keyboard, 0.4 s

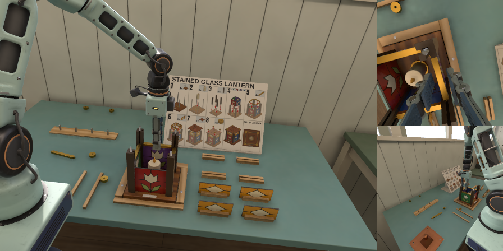R -66 516 743, 0 100 0, 7 0 100, 28. Base. Camera 657, 4 51 86, 100 -8 0

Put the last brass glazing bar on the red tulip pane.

> r10
